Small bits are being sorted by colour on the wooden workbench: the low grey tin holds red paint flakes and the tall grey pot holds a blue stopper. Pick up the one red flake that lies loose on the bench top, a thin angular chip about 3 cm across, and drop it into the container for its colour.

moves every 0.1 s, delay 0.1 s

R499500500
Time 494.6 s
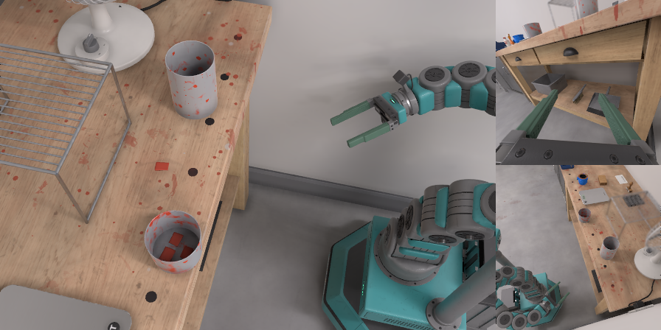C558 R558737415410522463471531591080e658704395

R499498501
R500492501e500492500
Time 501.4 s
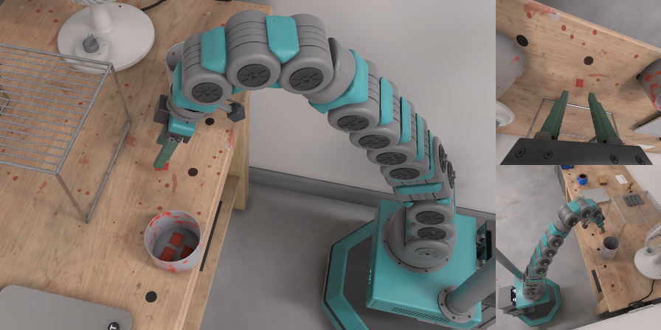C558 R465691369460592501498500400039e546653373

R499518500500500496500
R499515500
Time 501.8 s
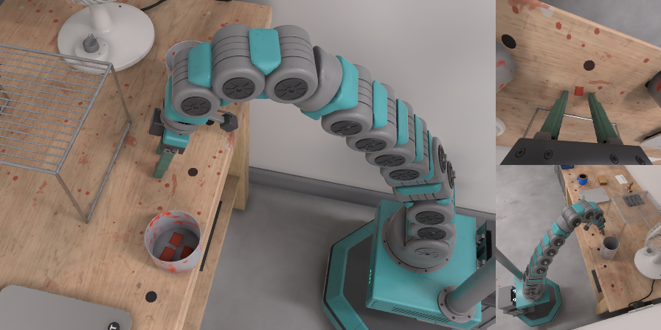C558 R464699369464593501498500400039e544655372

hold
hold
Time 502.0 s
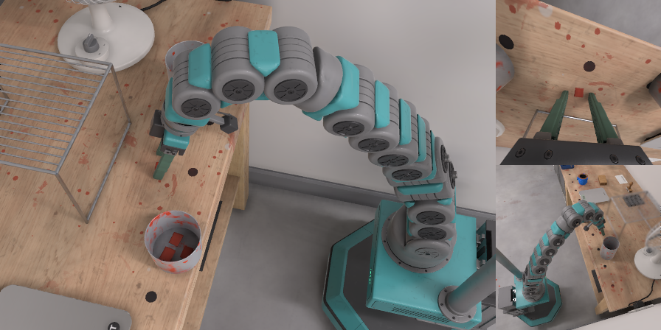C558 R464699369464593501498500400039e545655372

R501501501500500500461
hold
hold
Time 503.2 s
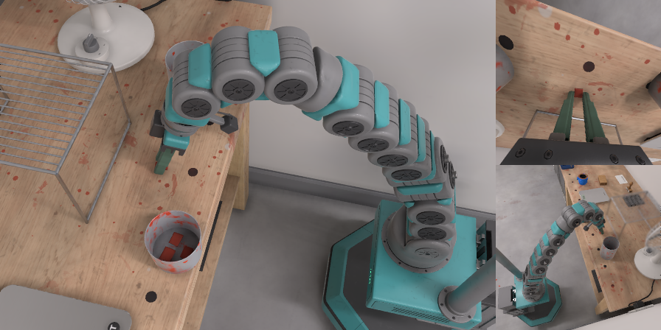C558 R463699369464593501498500400016e545655372

R506473494500500505500
R506477493500500504500
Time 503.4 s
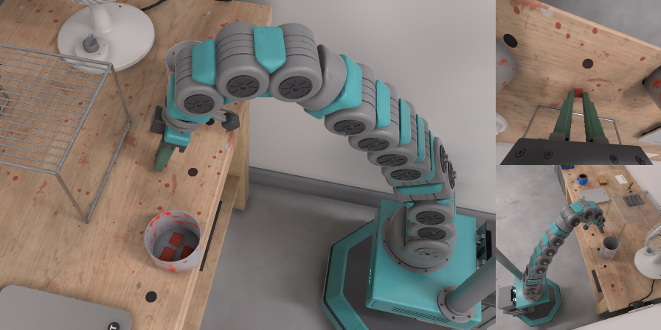C558 R464694368461592501498500400016e546654372

R505484494500500503500
R503491497
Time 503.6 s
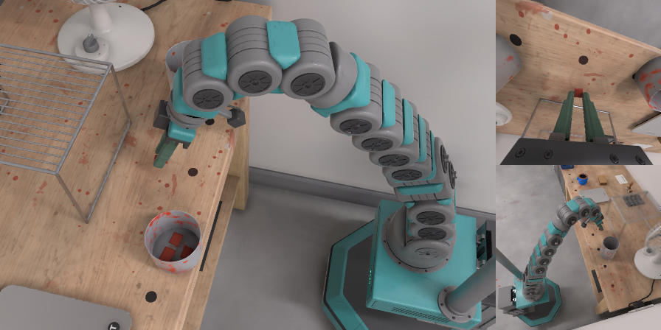C558 R465689366458591501498500400016e548653371

hold
R501499501
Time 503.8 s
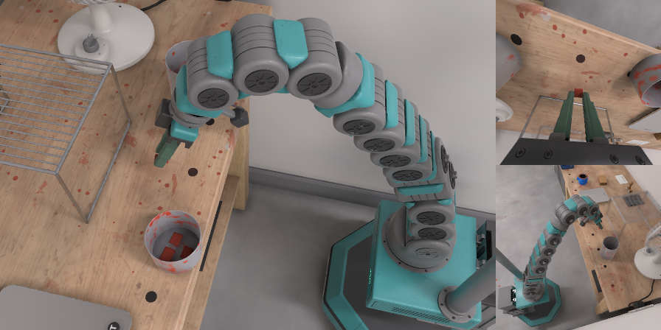C558 R466687365457590501498500400016e548652371

hold
R502498499
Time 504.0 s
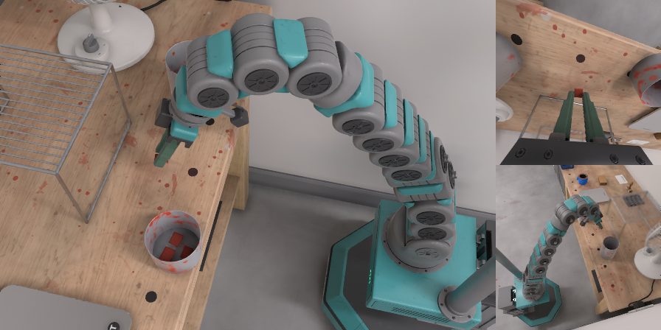C558 R466687365457590501498500400016e548652371

R503494494500498502500
R505489486500496503500
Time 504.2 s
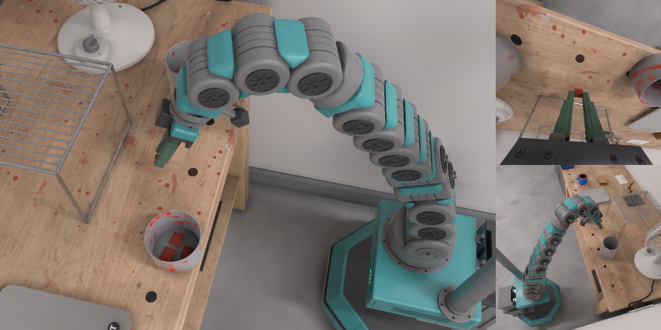C558 R466686365457590501498500400016e548652371

R509482474499494504500
R511478464499492505500
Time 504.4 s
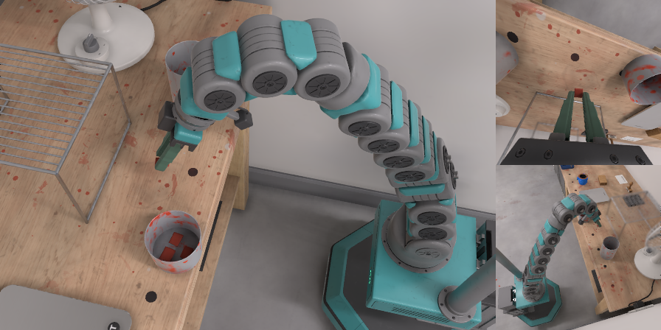C558 R467684360454589499502500400016e550651369

R512480458499491505500
R511485457499491504500
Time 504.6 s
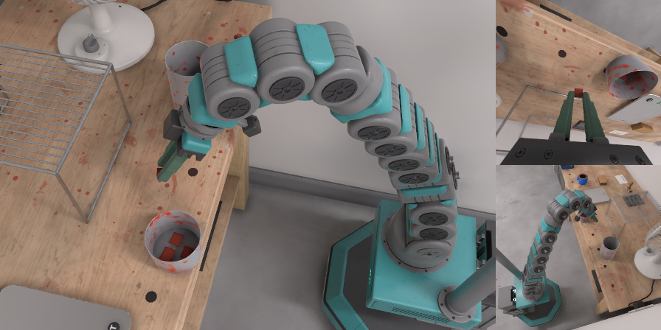C558 R470679352451587496509500400016e553650367

R510491458499492502500
R509499461499492501500
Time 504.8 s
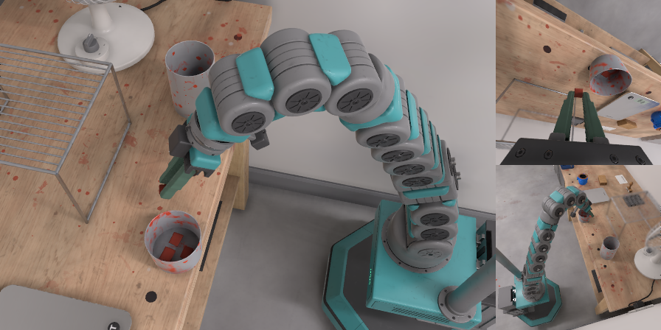C558 R472676342449586492515500401016e555649363

R506507468500493500500
R505513477501495499500
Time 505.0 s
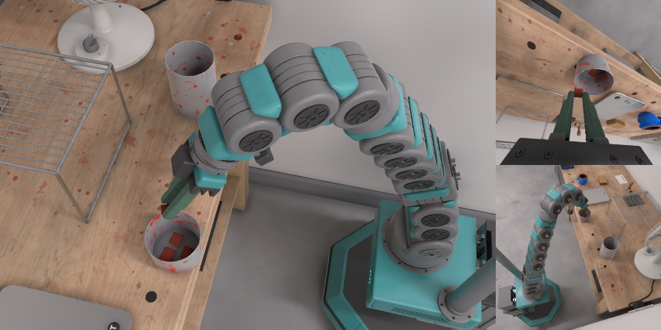C558 R473677333450586489521499402016e556650359

R502518486501496498500
R501518494500498498500
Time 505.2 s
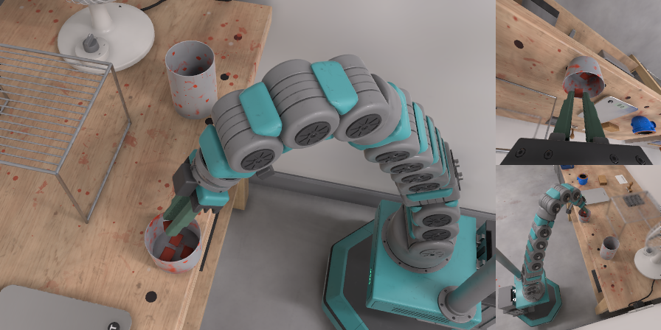C558 R474681329451587488524500403016e557650356

R500515498500499498500
R501511500
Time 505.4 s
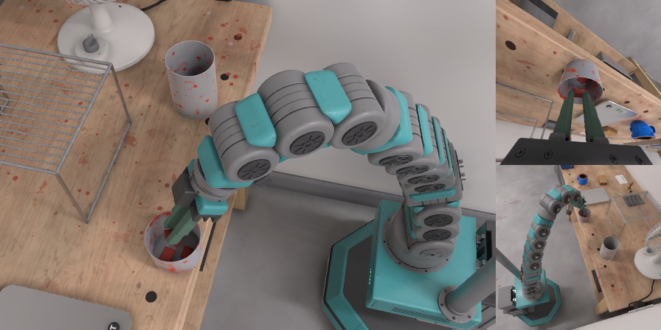C558 R474685328453587487525500403016e558650355

R501504500
R501500500500500500500
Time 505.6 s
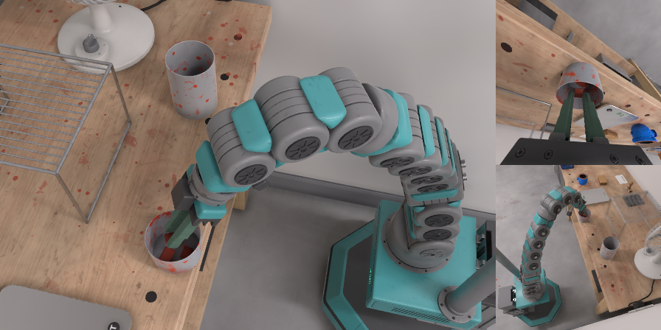C558 R474687327453588487526500403016e558650354

R501499501
hold
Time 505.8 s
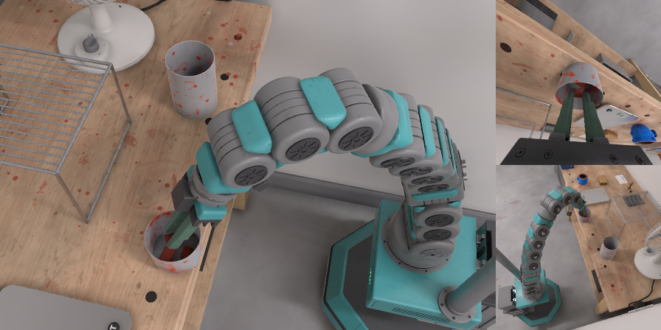C558 R474687327454588488526500403016e558650354

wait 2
R501499500500500500512
hold
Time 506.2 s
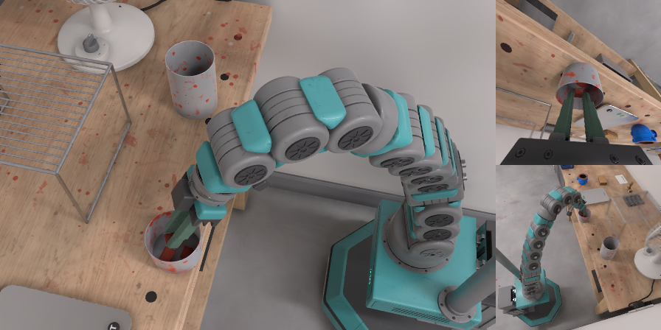C558 R474687327454588488526500403016e558650354

R501499501
hold
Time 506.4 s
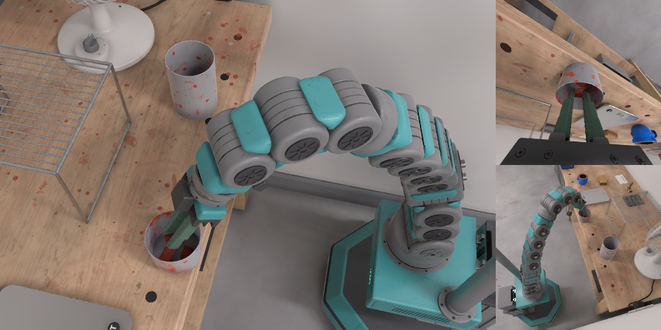C558 R474687327454588488526500403018e558651354

hold
hold
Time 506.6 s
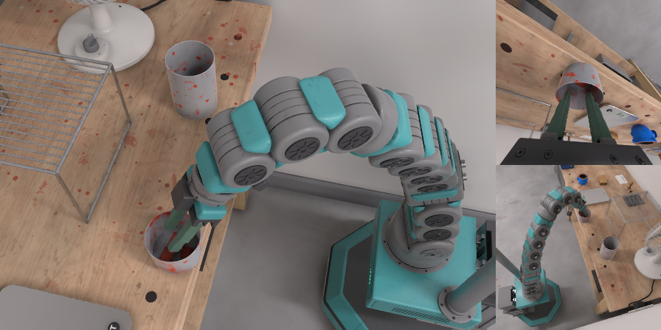C558 R474687327454588488526500403028e558650354

R502494501
R504485501500500501500
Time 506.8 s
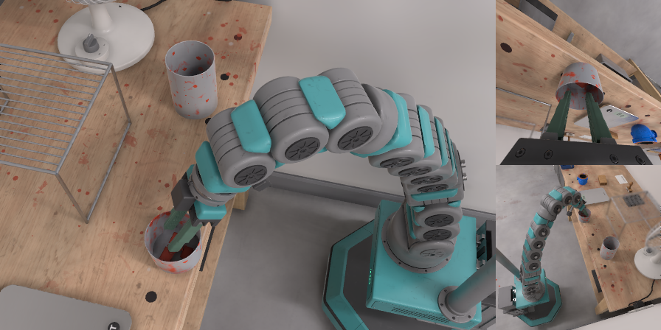C558 R474687327454588488526500403028e558650354

R509476503499500502540
R517471506499500502540
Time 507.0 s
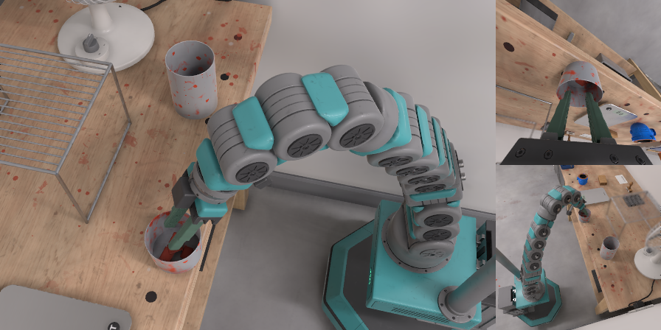C558 R474684327453587488526500403028e558650355

R526471509499500502540
R536474512500500501540
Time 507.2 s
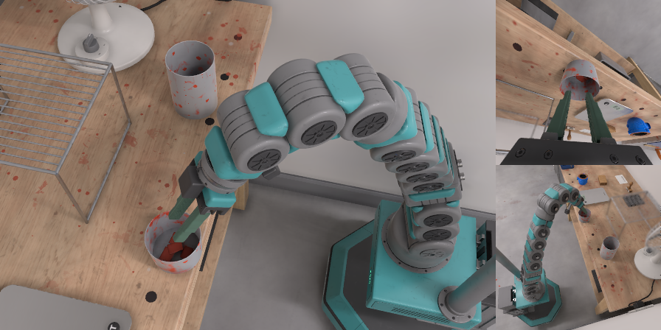C558 R478678329452587487526500403028e559649357

R540480513500500501540
R536487512500500500535
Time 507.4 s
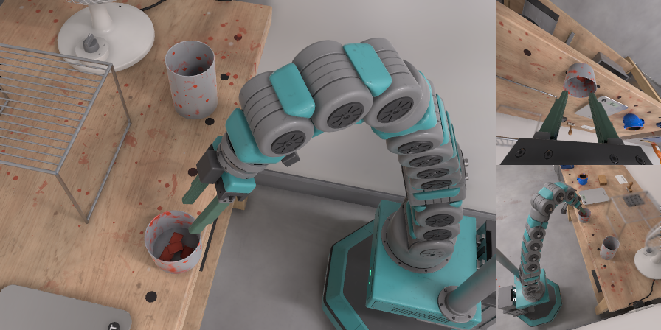C558 R485672331451586487526500403045e567645358

R528493510
R519496507
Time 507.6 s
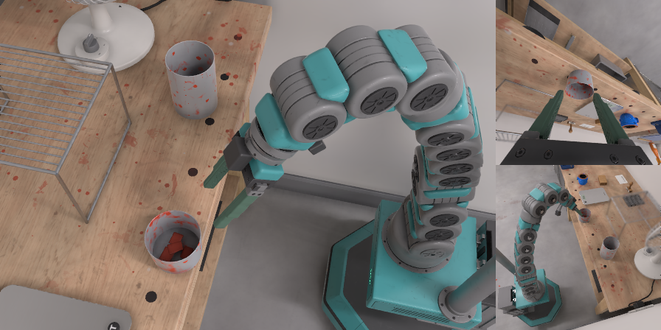C558 R493669334450586486526500403063e576642359

R511498505
R505498503
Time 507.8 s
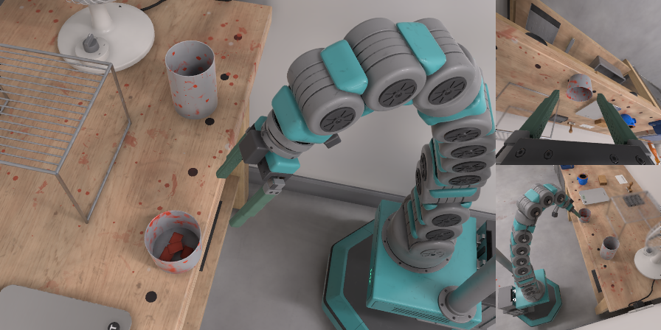C558 R498669335450586486526500403079e581641360

hold
hold
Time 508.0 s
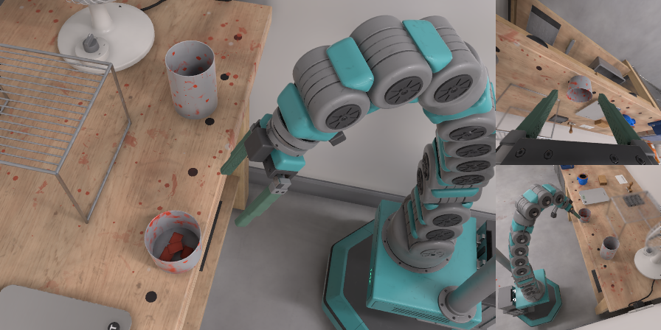C558 R499668336451586487526500403080e582641360

hold
hold
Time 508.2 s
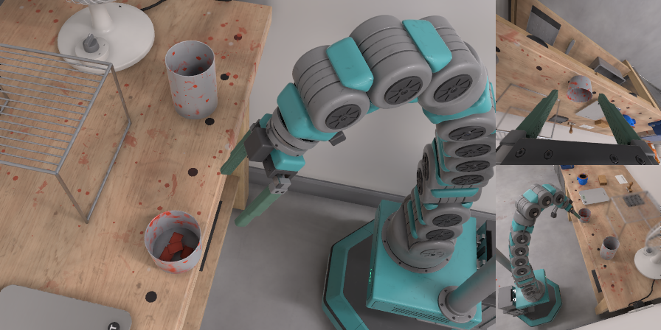C558 R499668336451586487526500403080e581641360

hold
hold
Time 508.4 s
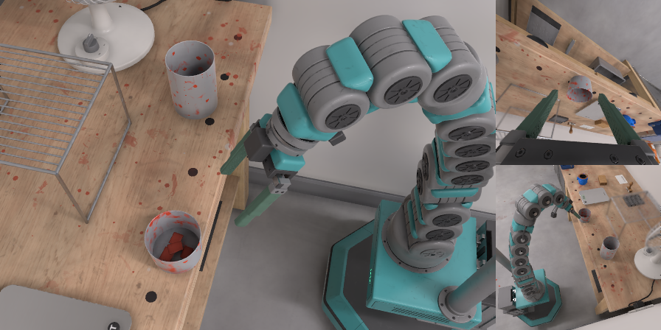C558 R499668336451586487526500403080e581641360

hold
hold
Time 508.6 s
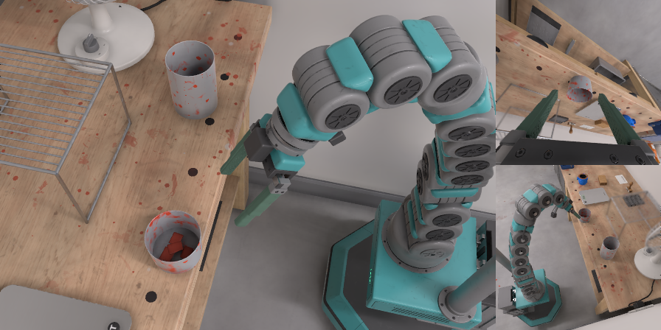C558 R499668336451586487526500403080e581641360

hold
hold
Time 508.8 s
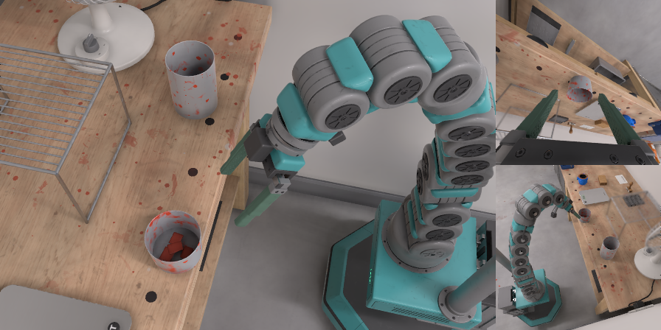C558 R499668336451586487526500403080e581641360

done
